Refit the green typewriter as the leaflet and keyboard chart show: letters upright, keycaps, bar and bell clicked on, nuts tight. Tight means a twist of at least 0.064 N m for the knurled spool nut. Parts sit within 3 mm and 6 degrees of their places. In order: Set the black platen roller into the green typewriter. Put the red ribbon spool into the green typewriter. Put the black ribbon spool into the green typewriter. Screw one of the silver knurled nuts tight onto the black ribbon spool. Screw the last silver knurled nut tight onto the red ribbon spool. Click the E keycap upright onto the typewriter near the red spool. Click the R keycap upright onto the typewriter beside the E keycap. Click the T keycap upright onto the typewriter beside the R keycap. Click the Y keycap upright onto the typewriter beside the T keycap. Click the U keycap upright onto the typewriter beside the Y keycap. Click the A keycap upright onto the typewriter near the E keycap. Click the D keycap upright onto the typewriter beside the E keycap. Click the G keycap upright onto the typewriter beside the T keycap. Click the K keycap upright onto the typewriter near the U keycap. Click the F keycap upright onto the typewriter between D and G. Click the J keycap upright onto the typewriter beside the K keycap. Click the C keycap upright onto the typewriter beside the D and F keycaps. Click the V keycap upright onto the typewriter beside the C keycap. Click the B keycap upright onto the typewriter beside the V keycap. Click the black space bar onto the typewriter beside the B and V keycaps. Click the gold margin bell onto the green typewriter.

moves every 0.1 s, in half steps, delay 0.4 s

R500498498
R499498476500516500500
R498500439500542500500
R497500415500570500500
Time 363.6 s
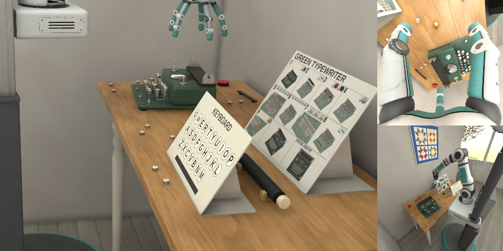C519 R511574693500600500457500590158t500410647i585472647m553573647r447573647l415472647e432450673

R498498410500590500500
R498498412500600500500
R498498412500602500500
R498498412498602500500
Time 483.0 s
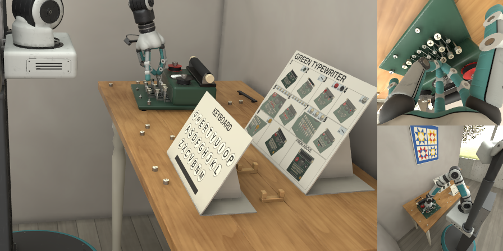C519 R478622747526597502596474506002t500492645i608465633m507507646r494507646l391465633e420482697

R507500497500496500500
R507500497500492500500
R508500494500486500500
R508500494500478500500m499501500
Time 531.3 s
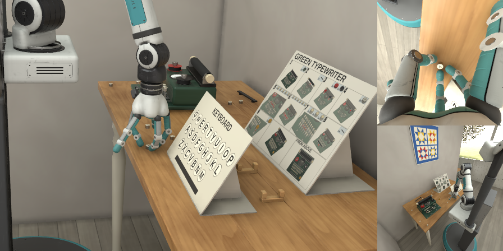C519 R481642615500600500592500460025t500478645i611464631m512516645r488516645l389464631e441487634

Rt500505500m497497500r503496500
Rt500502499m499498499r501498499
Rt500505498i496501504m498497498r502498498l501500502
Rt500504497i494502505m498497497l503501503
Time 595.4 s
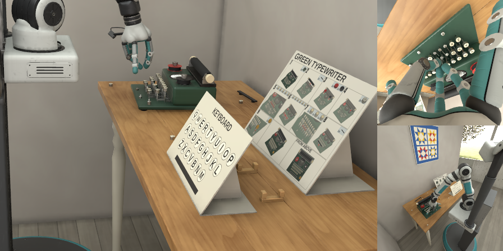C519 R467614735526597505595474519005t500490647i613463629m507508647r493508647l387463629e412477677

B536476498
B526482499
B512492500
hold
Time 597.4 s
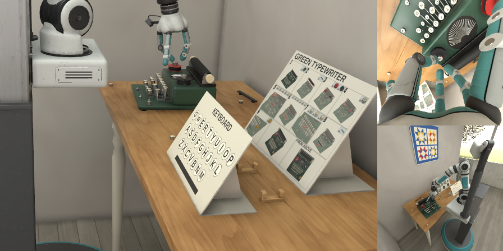C519 R499600715521598504598479495024t500479647i613463629m511516646r488516647l387463629e430474659

R612532441504552509500
R618532450504552509500
R621532462501554508500
R621534472501554508500
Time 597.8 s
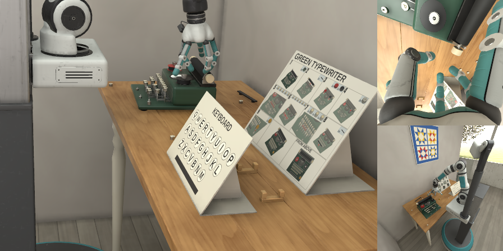C519 R519605696514599503590489457044t500470647i613463629m517524647r483524647l387463629e442476660

R617546478501552508500
R607562480499550507500
R583576486498540505500
R557580491499528503500
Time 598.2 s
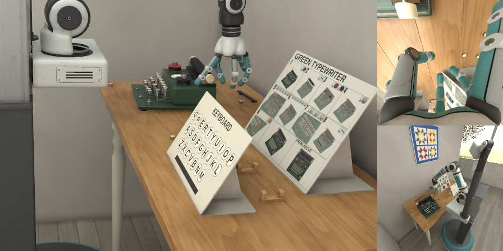C519 R544612686507600502567497426045t500469647i613463629m518525647r482525647l387463629e463486662

R530570494500516500500
R510556498
R502530499501502497500
hold
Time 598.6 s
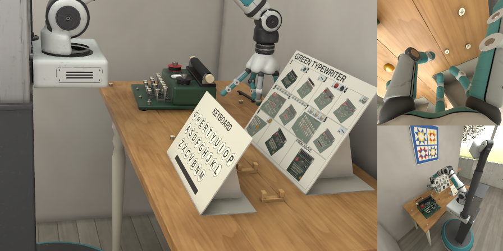C519 R566625682500600500537500407045t500469647i613463629m518525647r482525647l387463629e484504663

hold
hold
R498500501
hold
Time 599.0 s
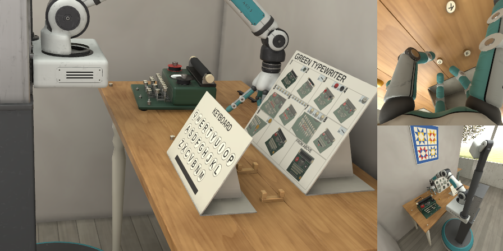C519 R571637681500600500529500404045t500469647i613463629m518525647r482525647l387463629e491513664

hold
R498498501
hold
hold
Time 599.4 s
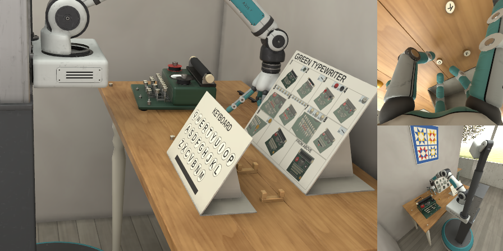C519 R571637681500600500529500404045t500469647i613463629m518525647r482525647l387463629e491513664

hold
R497512497t500504500m498497500r502497500
R496524495t500508500m496494500r504494500
R496522495t500510500m494492500r506492500
R498512496t500511500m493491500r506491500
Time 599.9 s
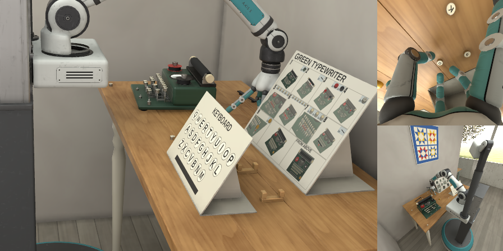C519 R571637682500600500529500404045t500469647i613463629m518525647r482525647l387463629e491513664

Rt500511500m493490500r507490500
Rt500502499m499498499r501498499
Rt500506497i498501502m497495497r503496497l502501502
Rt500506498i495502504m497496498r503496498l505502504
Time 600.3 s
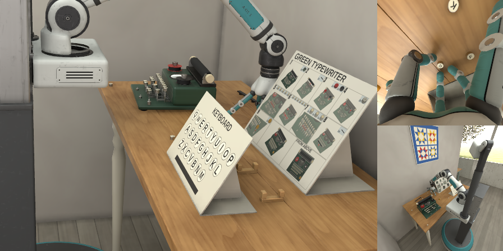C519 R570641681500600500529500404033t500476647i613463629m514520647r486520647l387463629e492515664

Ri494502505l506502505
Rt500503499i494502505l506502505
Ri494502505l506502505
Rt500503498i494502505m498497498r502497498l506502505
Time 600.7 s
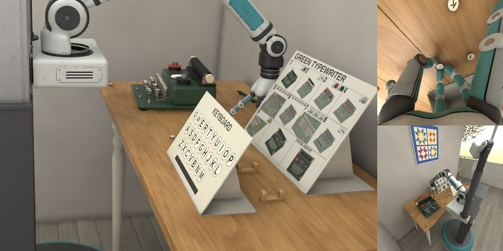C519 R570642681500600500529500404016t500485646i613463629m509513646r491513646l387463629e492515664

R498498501500496500500i494502504l505501504
R495484513500480500500
R491472525500458500500l501500500
R489474541500430500500i498501501l498499498
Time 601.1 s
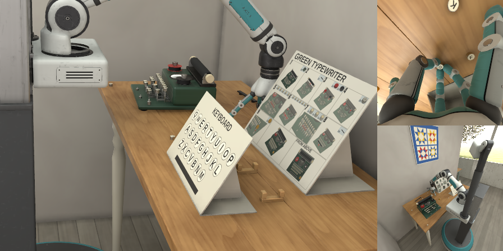C519 R570642681500600500529500404012t500487646i607466635m508512646r492512646l394466635e492515664

R488488553500408500500l498500498
R488498557500398500500i498500501m498498499l502501501
R489506555500402500500
R490516539500432500500l504501503
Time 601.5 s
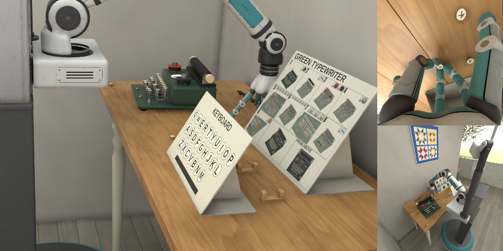C519 R570639684500600500544500410011t500487646i600468639m508511646r492512646l399467639e491513665

R494522522500464500500
R497514508502484499500
R498504501
hold
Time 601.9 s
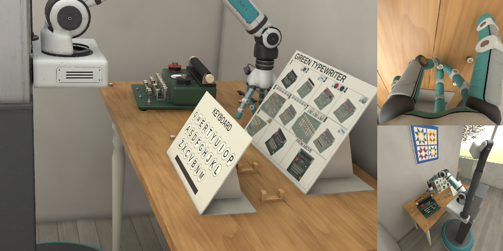C519 R567638696500600500592500461012t500487646i598468640m509511646r492512646l400468639e490514671

Rl499500499
hold
hold
R498498496l501500500
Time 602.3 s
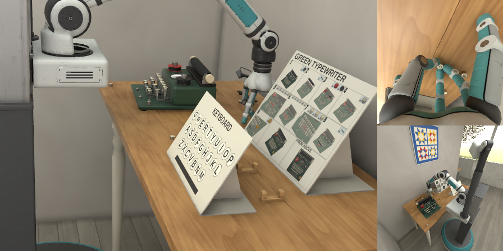C519 R567642699500600500598500478012t500487646i598468640m509511646r492512646l402468641e490516673

hold
R498496496
hold
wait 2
Rt500502499m499499499r501499499
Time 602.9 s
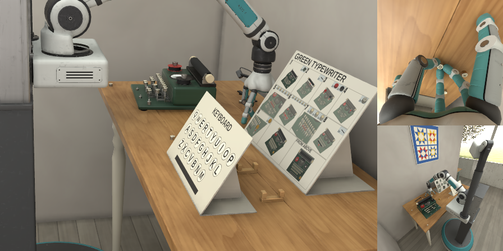C519 R567642699500600500597500478012t500487646i598468640m509511646r492512646l403468641e490516673

R499498498500502500500t500499500m500499500r500499500
R499498498500504500500m500501500r500501500
Rt500499500m501501500r499501500
R499498498500502500500t500499500
R499498498500510500500m501502500r499501500
R499498498500544500500t500495500i501500499m503504500r497504500l499500499
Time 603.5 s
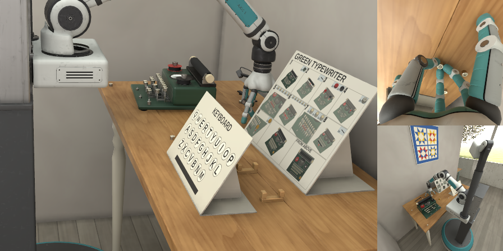C519 R567641699500600500597500477013t500486646i598468640m509512646r491512646l403468641e490516673

R499498498500580500500t500494500i508498495m503504500l492497495
R497498499500596500500i511496492m502504500l488496492
R497498497500598500500i511496492l488496492
R498498496500598500500i508497494l492498494
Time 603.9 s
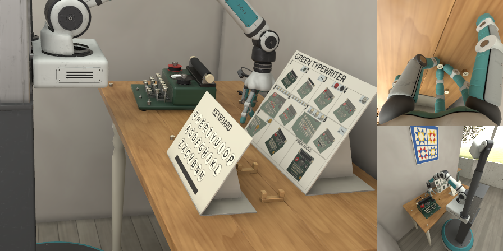C519 R567641699500600500596500473015t500485646i598468640m510513646r491513646l403468641e490516673

R499498498502600499500i505499496r499501500l496499496
R499498498502600499500
R499498498500592500500i501500499
R499498498500556500500i503499497
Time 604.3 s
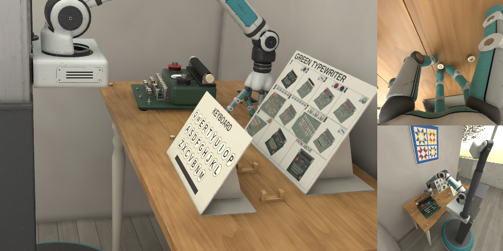C519 R567642699500600500560500420025t500479646i607465634m512517646r488516646l392465633e490516673

R497498499500520500500l499500499
hold
hold
R500500496t500501500i501499498m500499500
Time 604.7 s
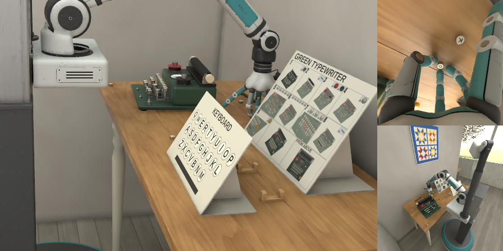C519 R567642699500600500486500401027t500479646i610464632m512517646r487517646l388464630e491516673

Rt500505500m498496500r503497500
Rt500508500m496493500r505494500
Rt500504500r506492500
Rt500504500r503496500
R499500498t500504500i504499496m497497500r503496500
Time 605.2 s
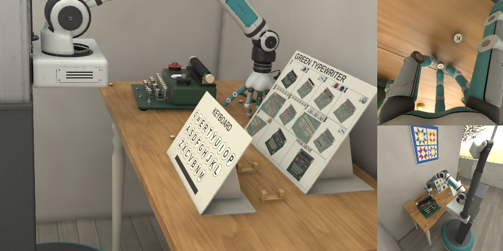C519 R567642699500600500482500402026t500479646i611464631m512517646r487517646l387464629e491516673

Rt500503499i504499497m498499499r501499499l501500501
Rt500503498i501500499m498498498r502497498l503501503
R499496498t500503497i498501501r502497497l505501504
R497474499502494499500t500505498i496502504m497496498r503496498l506502505
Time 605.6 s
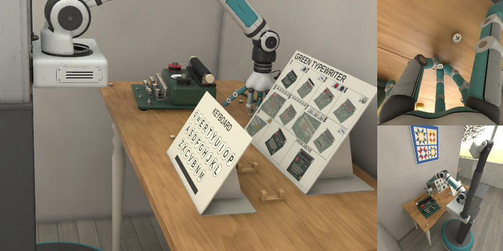C519 R567642699500600500482500402013t500485647i609464633m509511647r492511647l387464629e491516673

R496446500501484497500i494502505l506502505
R487418501501458491500i494502505l505502504
R476402506499430487500i496501503l506502504
R460398513497410484500i497501502l506502504
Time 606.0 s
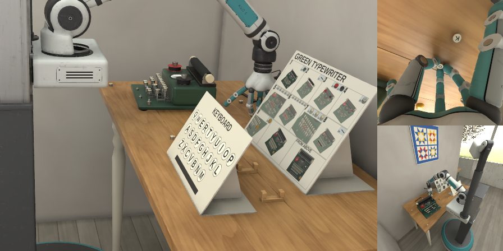C519 R567641699500600500482500402012t500486646i609464633m508511646r492511646l390464631e491516673

R447406518494402481500
R430418524490402481500
R417432529488402481500i498501501l503501502
R408450533483402481500
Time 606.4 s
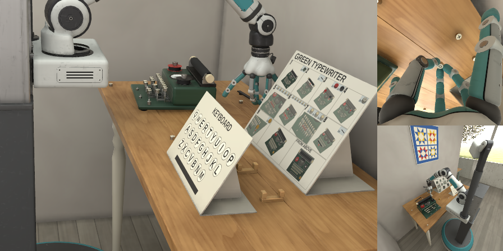C519 R565626700506600501513500401011t500487647i603467638m508511647r492511647l397467637e482504671

R402466535481404480500i497501501
R397478540478406479500
R393484539479412481500
R389488541484438487500
